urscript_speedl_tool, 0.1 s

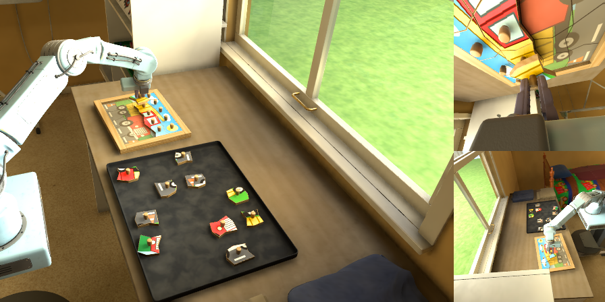R -269 841 1424, -14 91 38, -94 -1 -33, 13. Base. Camera 1689, 4 61 79, 100 -7 0

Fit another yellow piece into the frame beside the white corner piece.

speedl(in_tool([-0.132, 0.015, 0.091, 0.32, -0.01, 0.67]), a=5)
rq_move(223)
set_base([0.000, 0.000, 0.00])
